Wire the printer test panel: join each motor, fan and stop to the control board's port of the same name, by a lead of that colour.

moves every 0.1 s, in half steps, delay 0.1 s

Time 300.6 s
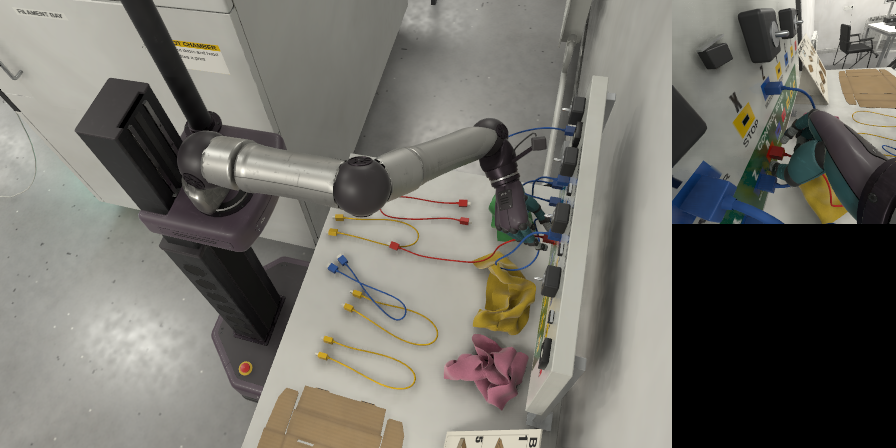C558 R571766391565571472463497407019t516523624i516571625m507543569r490541562l478539555e482696384

Rm500500502r500500502
Rm500500502r500500502l501500502
R496496500r500500502
R486484501l500500502e496496492
R476470505500498498500r500500502
R462454510500490496500r500499501l500500501
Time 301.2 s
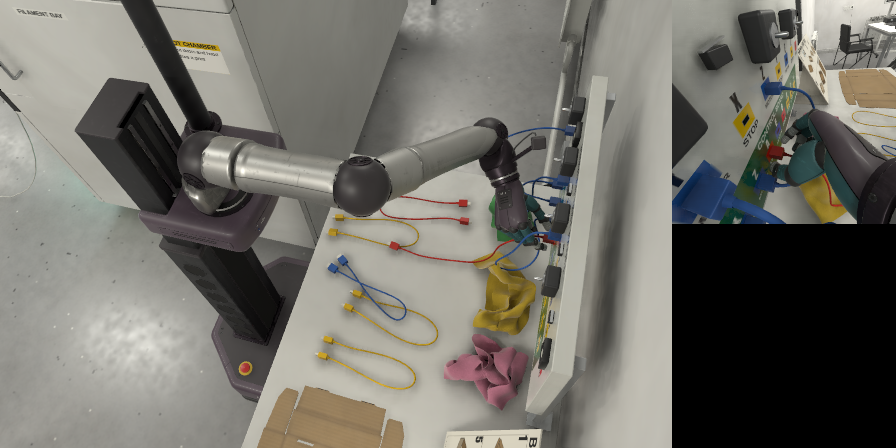C558 R569764392565571472463497407019t515523624i515571625m506543574r490541565l478539559e481695382

R449442516498478496500
R433418519496464494500
R421398523496450492500e415400432
R413388526494440490500e391390427
R409392526494436490500e375394430
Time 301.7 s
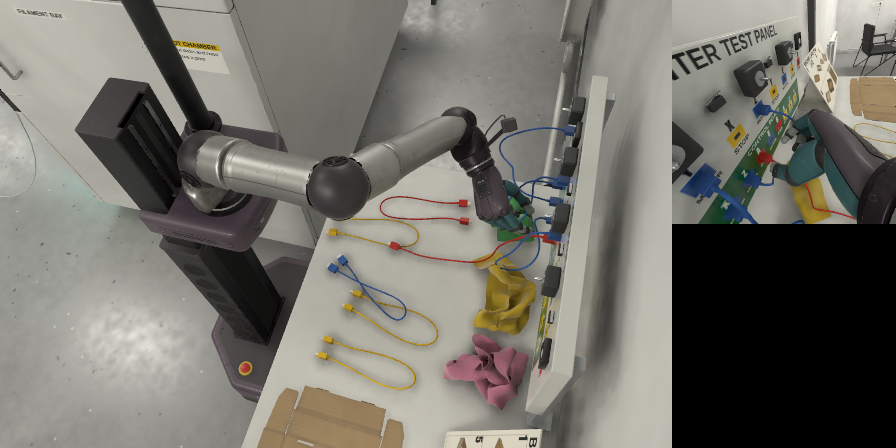C558 R558748396573567487486496401019t515523624i515571625m506543574r490540566l479539560e467677370

R409408524492432492500e365404438
R411428520490432494500e357420440
R413454516490430496500e356442444
R417476512490430496500e360466444
R424500509490430498500e367492440
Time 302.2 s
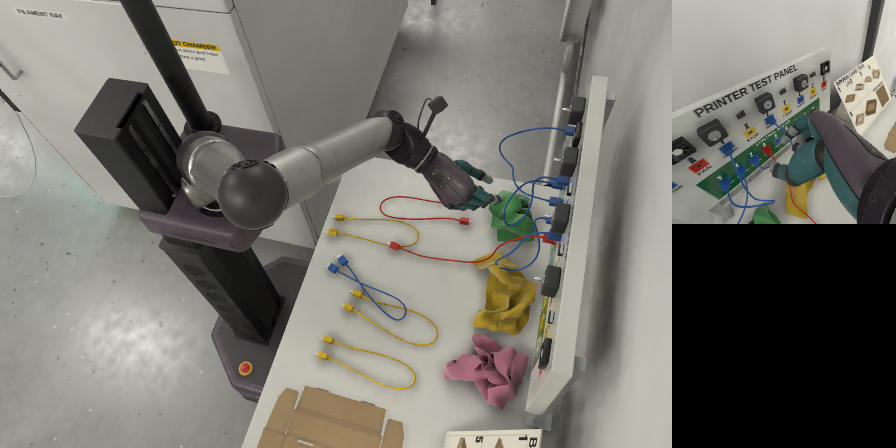C558 R537731403573564524540489409019t515523624i515571625m506543574r490540566l479539560e437660357

R428520507490430498500
R434540505490430500500
R438556503490430500500
R442572499490430502500
R446586498490430502500
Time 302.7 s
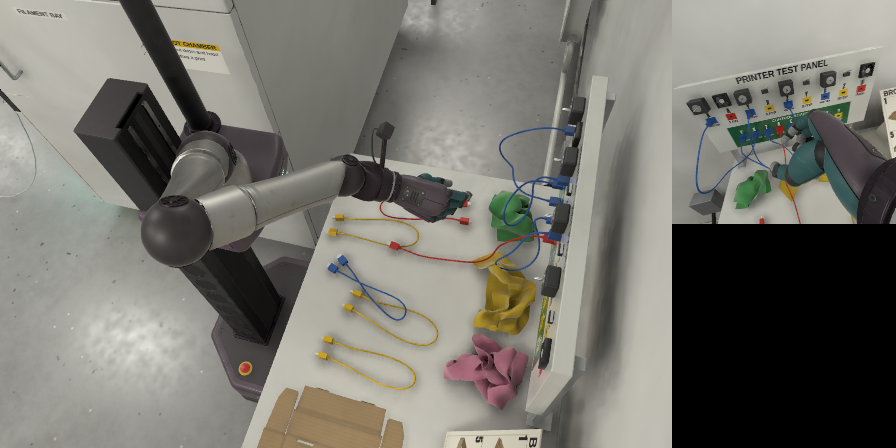C558 R524739405556566550576483438019t515523624i515571625m506543574r490540566l479539560e414669344

R452598496490432504500
R458608496490432504500
R462616496490432506500
R466620498492430508500
R470620501492430508500
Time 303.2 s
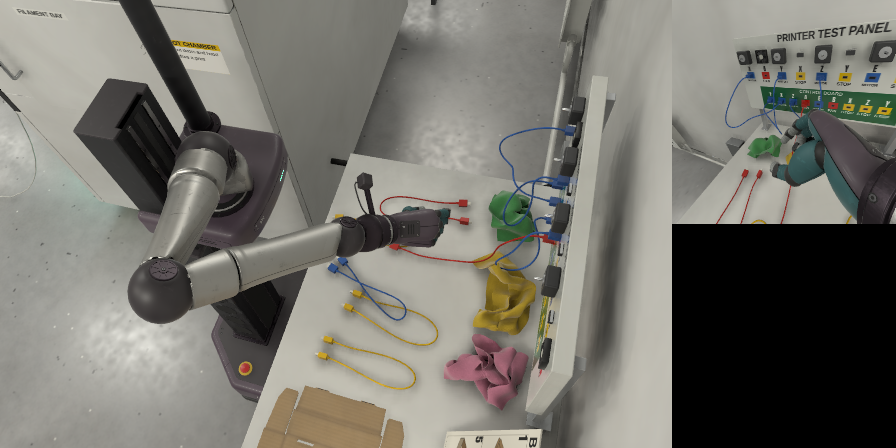C558 R513761405523572566597482485019t515523624i515571625m506543574r490540566l479539560e407692333

R474620505492430510500
R478616509492432510500
R481610511493432512500
R485600515495432512500
R487592517495432512500
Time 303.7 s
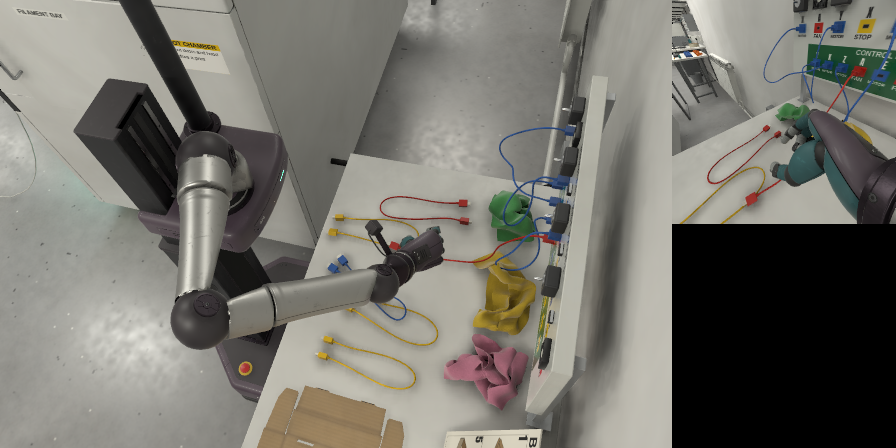C558 R507787406484575564593490536019t515523624i515571625m506543574r490540566l479539560e422711333

R491578522495432512500
R493566524497432512500
R495550524499440512500
R497536522500448510500
R497528518500458508500
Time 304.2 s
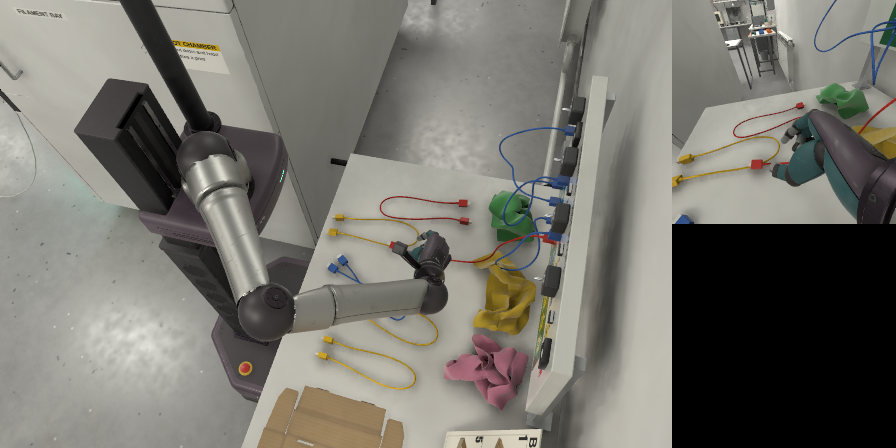C558 R504802410450573546565497576019t515523624i515571625m506543574r490540566l479539560e445720342

R497522514500466508500
R498516508500478506500
R498508506500486502500
R498502502500494500500
hold
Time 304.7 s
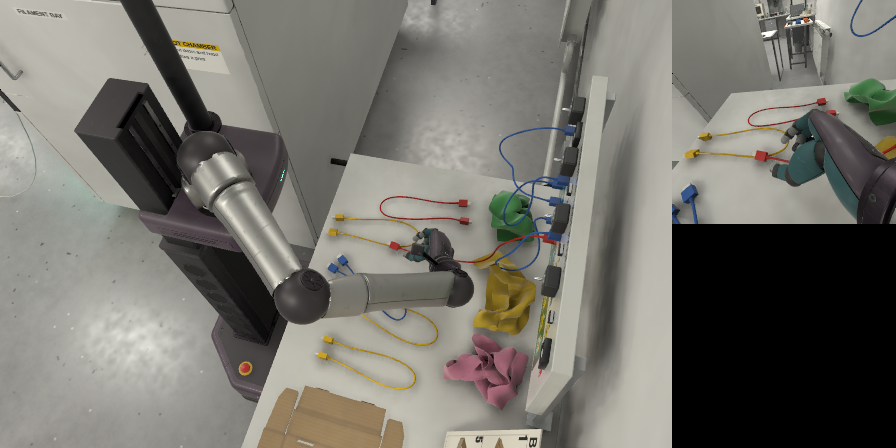C558 R503806412438571534548500588019t515523624i515571625m506543574r490540566l479539560e454723347

R498498500
hold
hold
R475508515500498500500
R455516528500496500500
R444524534500494500500
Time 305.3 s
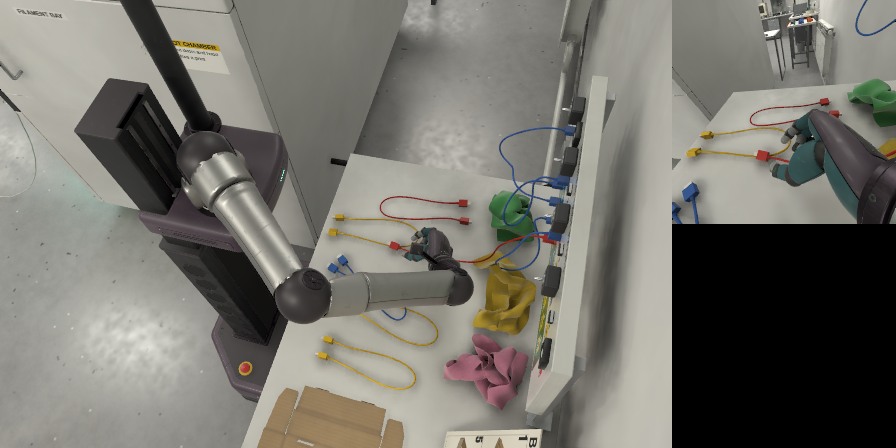C558 R500807414438571534547500588019t515523624i515571625m506543574r490540566l479539560e453723347

R453526528
R471528517
R486530507
R494526502
R498522500
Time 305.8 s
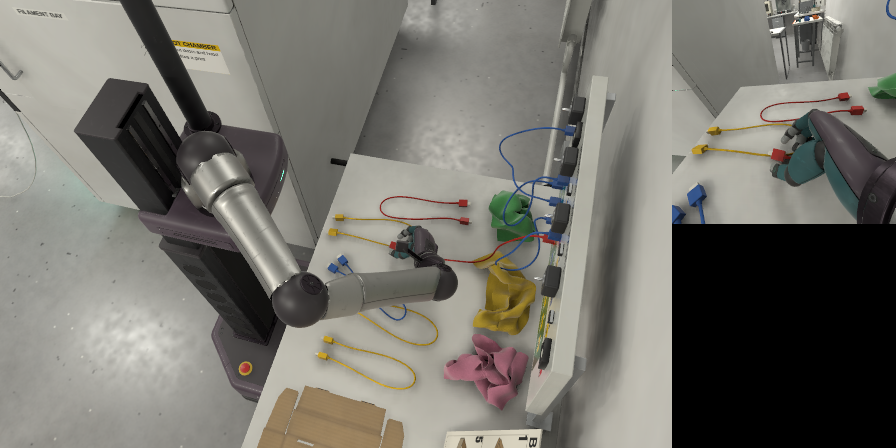C558 R494813417437571532546500589019t515523624i515571625m506543574r490540566l479539560e452726346

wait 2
R498500500
Rt499501500
hold
Rt499505500i500495500
hold
Rt499505500i500495500
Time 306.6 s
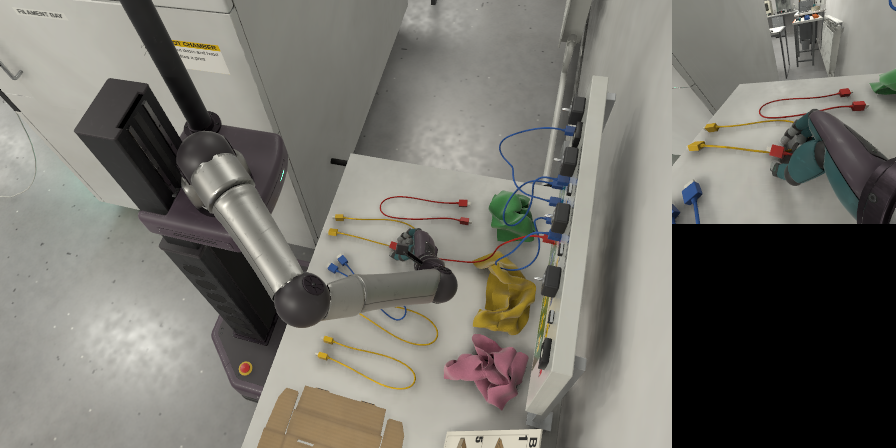C558 R494815417437571532546500589014t516526625i515568626m506543574r490540566l479539560e452727347

Rt499505500i500495500
Rt499505500i500495500
Rt499505500i500494500
R498498502t499506500i501494500
R498486502t500505498i501494498
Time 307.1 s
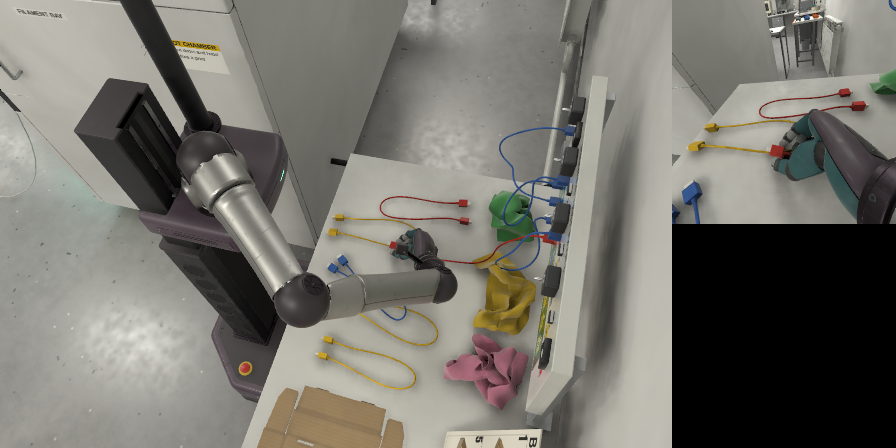C558 R494815417437571532546500589007t516531625i515562626m506543574r490540566l479539560e452727347

R498468502t500513495i502487495m500500497r500501498l500501498
R498440500t501516494i503484494r500500497l501500497
R498424500t500510497i501491497m500500497l501501497
R498438500500500502500t500509498m500500497r500500497l501501497
Rm500500497r500500497
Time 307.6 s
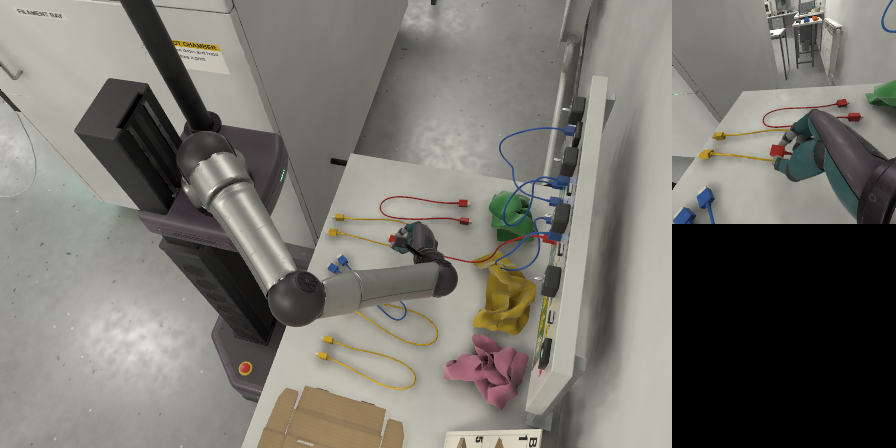C558 R494804417437571532546500589005t516532624i515561625m506544571r490540562l479540556e450719345

R498488502i502490497m500500497l500500498
Rm500500497r500500497l500500498
hold
Rm500500497r500501497l500501498
hold
R498496500m500500497r499501498l500501498
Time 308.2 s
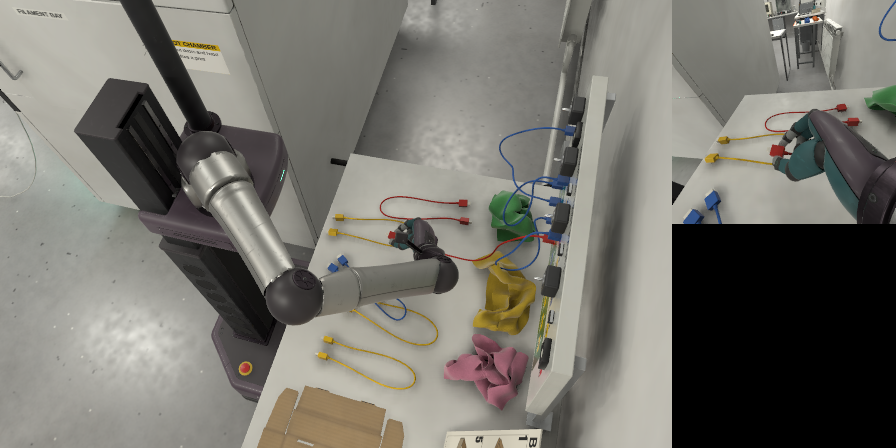C558 R494803417437570532546500589005t516532624i516561625m506544565r491541557l479541552e451718345

R498476500500508500500
R496450500502520500500
R498426500502540500500m500501499r500502499
R500414500504556500500e406448454
R508406504504566500500e398444457
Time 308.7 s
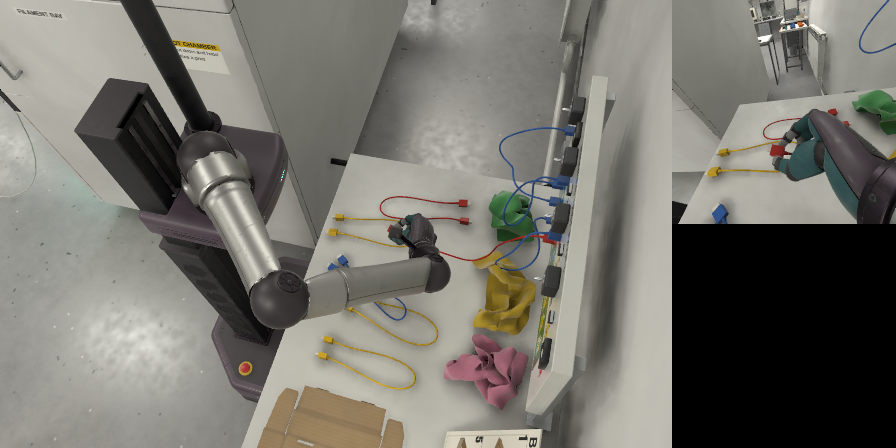C558 R494792418444570545562500578006t516532624i516561625m506545563r490543556l478541551e441710339

R516404511504570500500
R525402515504570500500
R533402517504570502500t501511497i502488496
R541402520504570502500t501513496i502486495
R547404522504572502500t501515495i502484494
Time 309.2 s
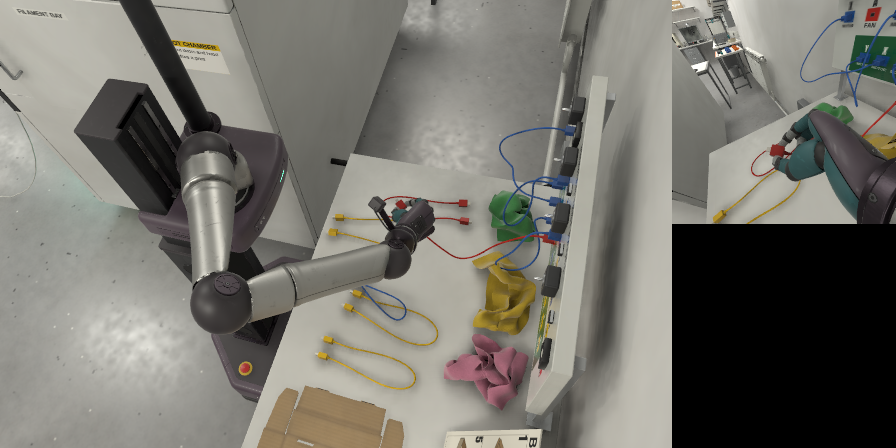C558 R501771422474568568593499537005t516532624i516561625m506545563r490543556l478541551e424695335

R551406524502572502500t501518494i502482493
R555410526502570502500t502519493i503480492
R561414527502570502500t502520493i504479492
R565418529502570500500
R569424527500572500500
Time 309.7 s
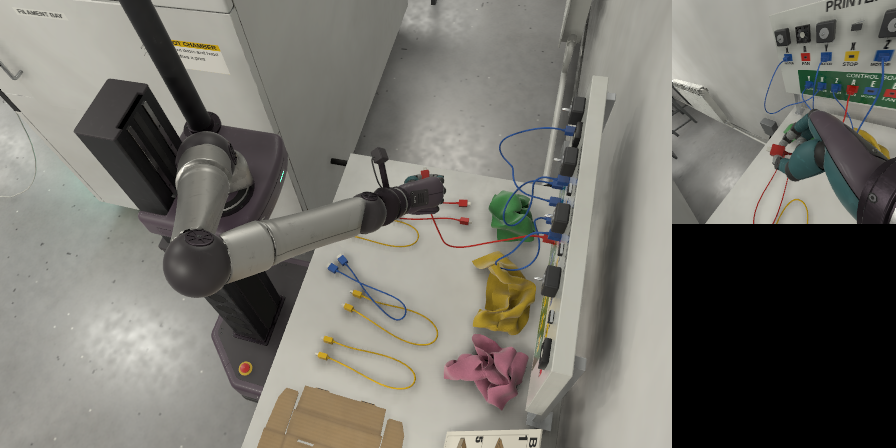C558 R516751427511567573599501484004t516533624i517561625m506545563r490543556l478541551e425671345

R571428527500572502500
R573436527500570502500
R575444525500570502500e565396649
R575450521498568502500e564422645
R575456519498568500500
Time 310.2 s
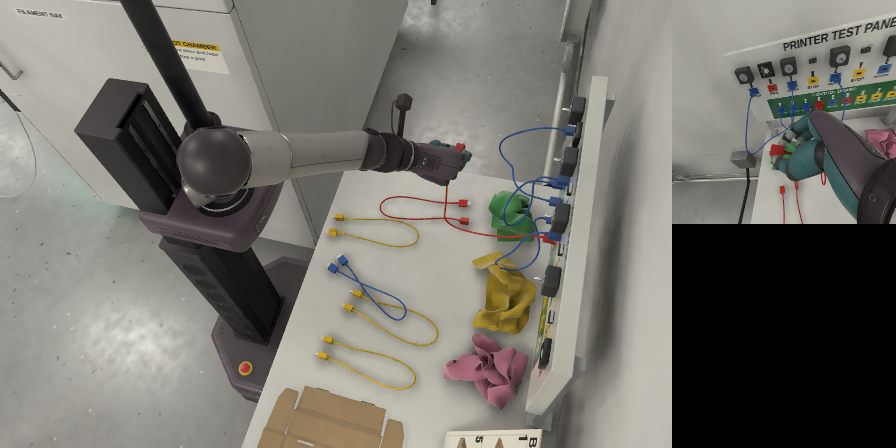C558 R533738432545567558577503437004t516533624i517561625m506545563r490543556l478541551e438647373

R575464517498568502500
R577474515498570502500
R578486511496570502500
R578496509496570504500
R578508505496572504500
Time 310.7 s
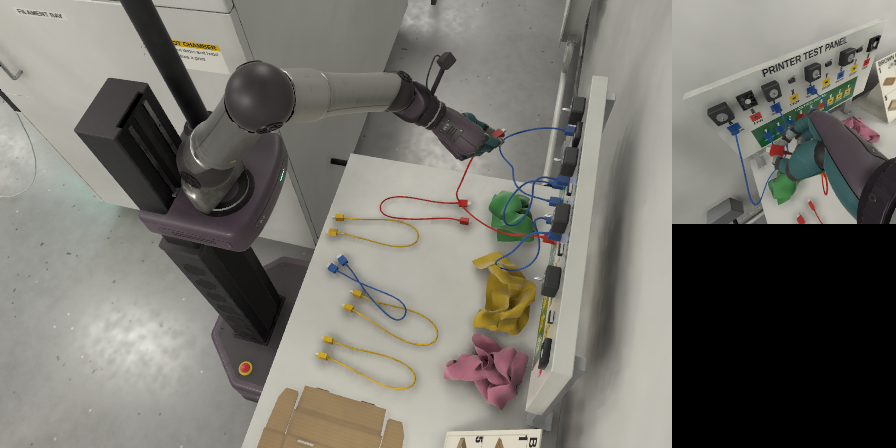C558 R553733433569569524531502405004t516533624i517561625m506545563r490543556l478541551e455647394

R578518501498572502500e611582571
R576528495496572502500
R575534489496570502500
R565534489496562502500t503517494i501482493
R553530488496552500500t503519493i502480492
